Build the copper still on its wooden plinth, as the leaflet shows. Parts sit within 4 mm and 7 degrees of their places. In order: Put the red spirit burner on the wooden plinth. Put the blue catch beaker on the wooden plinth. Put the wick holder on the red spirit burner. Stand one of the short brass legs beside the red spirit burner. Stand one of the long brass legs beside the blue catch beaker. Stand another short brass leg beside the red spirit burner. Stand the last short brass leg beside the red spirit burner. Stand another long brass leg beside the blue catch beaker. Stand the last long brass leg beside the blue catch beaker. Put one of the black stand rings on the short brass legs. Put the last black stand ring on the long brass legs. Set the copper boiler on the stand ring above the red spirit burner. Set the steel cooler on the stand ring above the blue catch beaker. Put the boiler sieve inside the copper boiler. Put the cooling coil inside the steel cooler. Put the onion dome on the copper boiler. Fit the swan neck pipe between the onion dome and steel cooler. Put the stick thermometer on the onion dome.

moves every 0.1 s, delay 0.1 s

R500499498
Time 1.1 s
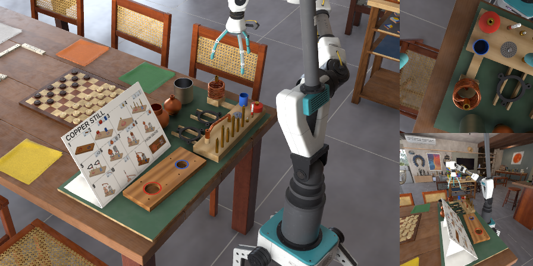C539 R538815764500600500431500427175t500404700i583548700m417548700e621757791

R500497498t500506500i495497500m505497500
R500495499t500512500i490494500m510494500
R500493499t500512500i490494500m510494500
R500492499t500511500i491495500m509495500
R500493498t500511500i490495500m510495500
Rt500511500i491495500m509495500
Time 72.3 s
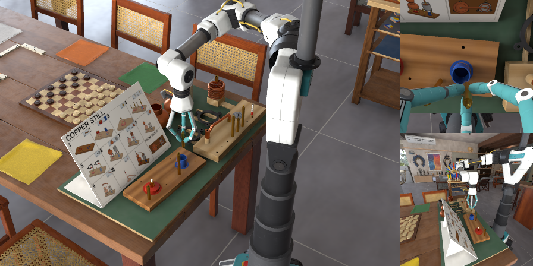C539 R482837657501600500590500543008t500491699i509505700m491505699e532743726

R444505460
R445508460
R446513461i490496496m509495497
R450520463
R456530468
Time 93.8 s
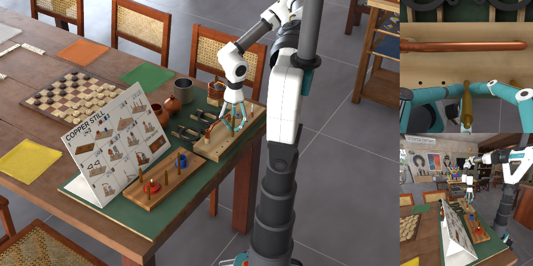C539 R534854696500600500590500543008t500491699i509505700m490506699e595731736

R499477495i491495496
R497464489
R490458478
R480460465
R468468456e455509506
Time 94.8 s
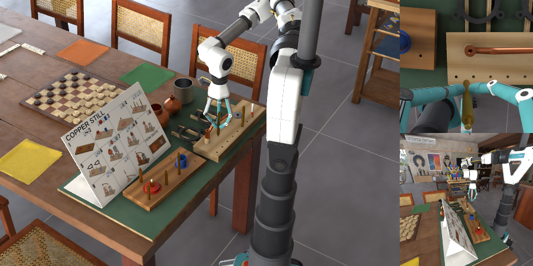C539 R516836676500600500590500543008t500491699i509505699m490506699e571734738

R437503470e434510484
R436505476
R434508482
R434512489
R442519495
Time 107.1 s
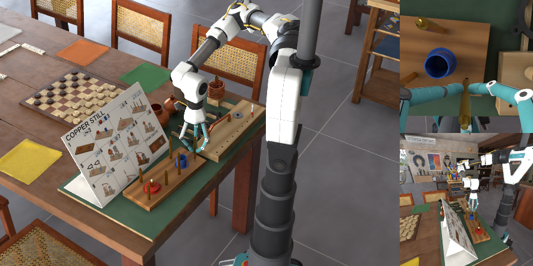C539 R496852661500600499590501544008t500489699i508505700m491505699e542745729

R502498499
hold
R501499499
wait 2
R500501499500500499500t500506498i492495497m510495497
R500504500
R500507500e499501499
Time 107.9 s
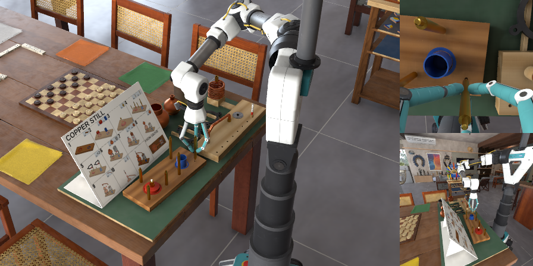C539 R496852661500600499590501544008t500489699i508504700m491505699e542745729

R500508499500500499500e498501499
R501508499
R501508499
hold
hold
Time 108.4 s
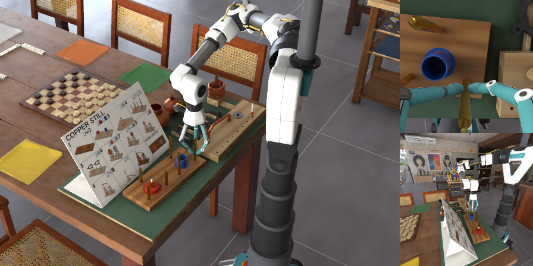C539 R496855661501600499590500543008t500489699i508504700m491506700e540746729

hold
Ri491496497m508493496
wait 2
R501499499
R501495499
R501492499
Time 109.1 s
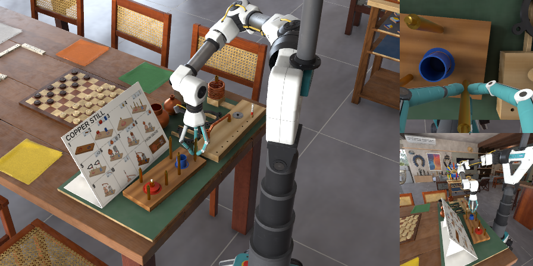C539 R496856661501600499590499543007t500489699i507504699m491506699e540746729

R501490499
R501489499
R501490499i492497497m508492496
R500492498
R500495498
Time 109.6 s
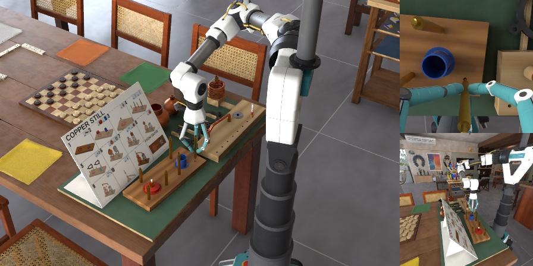C539 R496853661501600499590499543008t500489699i507504699m491505699e541745729

hold
hold
R500505499499500500500
R500511500498500499500
R501514500
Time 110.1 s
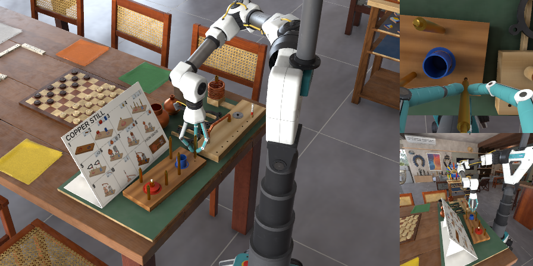C539 R496853661501600498590500543008t500489699i507504699m491505699e541745729

R501512500
R501510498i493496498
R500508498
hold
R501502499
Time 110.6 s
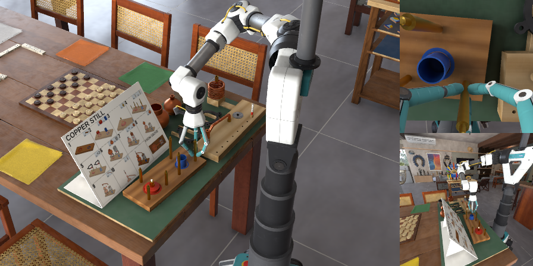C539 R496858661502600497590499543008t500489699i507504700m491505699e541747728

hold
R501500499
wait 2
Rt500503499i497498499m505497498
Rt500499500i500500501m501500500
Ri501500500m499500500
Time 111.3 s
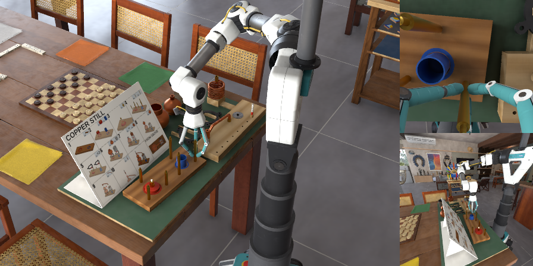C539 R496858661502600497590499543008t500488699i507504700m490505700e541748728

Rt500498500i501501500m498500500
Rt500498500i502501499m498501500
Rt500497500i502501500m498501500
Rt500495500i507504500m496503500
Rt500497500
hold
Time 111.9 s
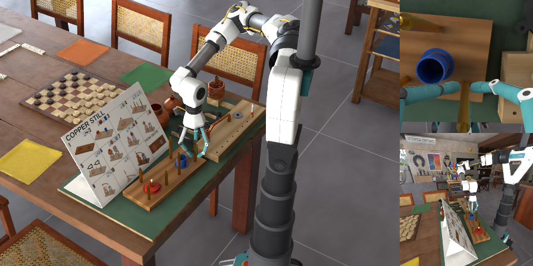C539 R496859661502600497590499543017t500484699i511507700m487507700e541748728

hold
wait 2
R501491499
R501480499
R500462499e507481507
R500446499e509474509
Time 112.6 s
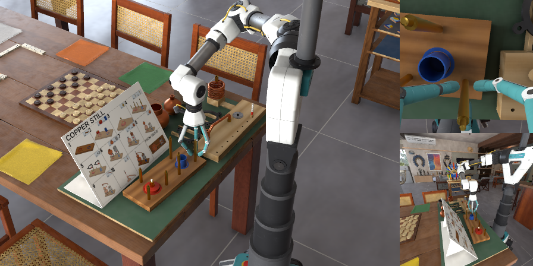C539 R496856661502600497590499543024t500482699i516509700m484509700e541747729

R500435500e511469510
R500432504t500497500i502501499m498501499
R498440517t500492500i507504499m493504499
R496454532501500500500t500487500i512506500m488507500
R494479548t500484500i514508500m486508500
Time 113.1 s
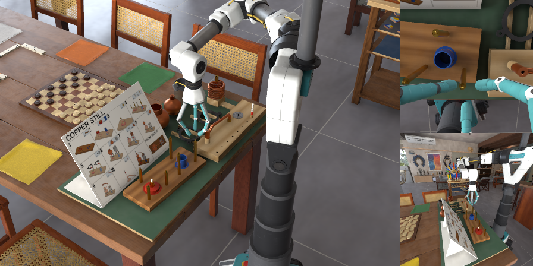C539 R495831665502600497590500543034t500476699i520512699m480512699e546736733

R492501557t500483500i515509500m485509500
R491521561501500500500t500483500i515509500m485509500
R491533560502500501500t500484500i515509500m485509500
R492542556t500487500i512507500m488507500
R494547551e511508501
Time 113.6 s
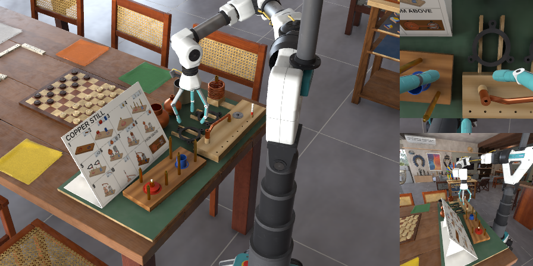C539 R492834688502600498590500543090t500448699i544526700m456526699e560733736

R495552544502500501500
R495553536
R497547524
R498535514
R500520505
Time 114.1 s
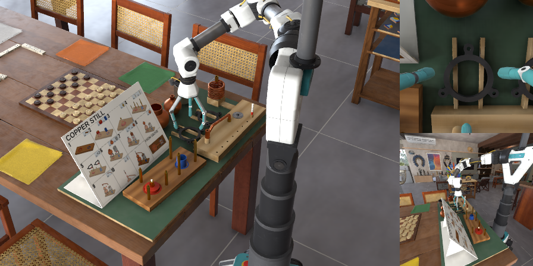C539 R490855705501600499590499543100t500444699i549528700m451528699e560738736

R501509501
hold
hold
hold
R501507498500500501500
R501516498
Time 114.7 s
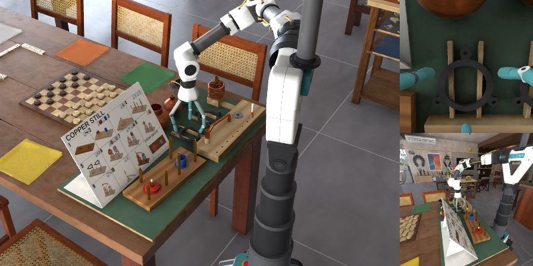C539 R490859706501600500590499543100t500444699i549528700m451528699e559740735

R501523498
R500524498t500503500i498499500m503498500
R500517498t500505500i496497500m505497500
R501510498t500505500
Rt500505500i496498500m500500501
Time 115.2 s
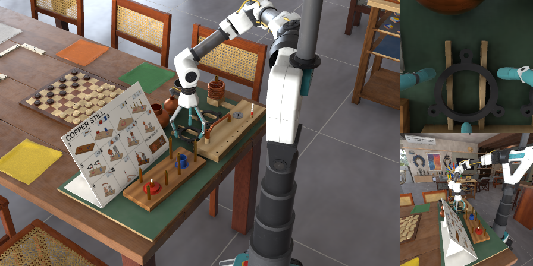C539 R490867705500600500590500543096t500446699i547527699m453527699e557744734

Rt500505500i496498500
Rt500505500i496498500
Rt500499500i496498500
Rt500502500i497498500m503498500
Rt500507499i492495499m508495499
R501495498t500511499i489494499m511493499
R500487498t500510499m510494499
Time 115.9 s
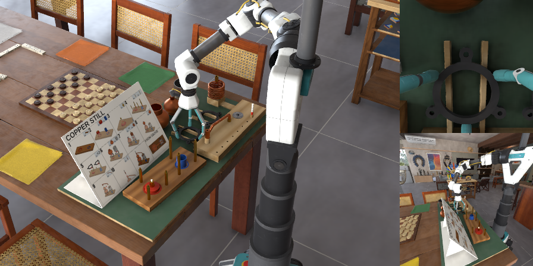C539 R490868706500600500590500543088t500451699i542524700m454526700e557744734

R500473498
R499456497i490493499
R498444492e511477506
R495438484500501500500
R490440473
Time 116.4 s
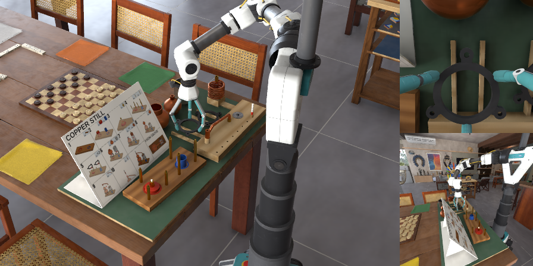C539 R489854704500600500590500543087t500452699i541524699m455527700e560740736

R486447462
R481456452500501499500
R478466444500502499500
R477475439
R476481437500502500500e450500483
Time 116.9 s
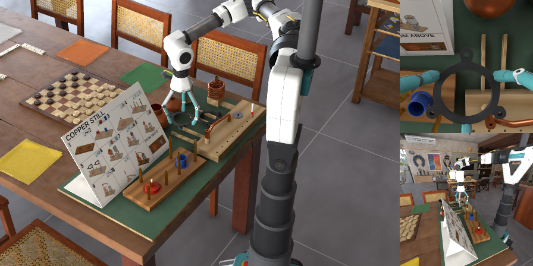C539 R483837690500600500591500542087t500452699i541524699m455527700e553735735

R476486436500502500500
R476489436
R476493436500502500500
R475495435
R475498435500502501500
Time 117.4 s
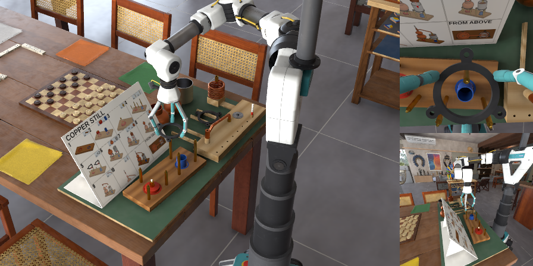C539 R472831662500600500592500539087t500452699i541524699m455527700e531736726

R475500435e450507461
R476505435500502501500e452507458
R476509436
R478518441499502500500
R481529449
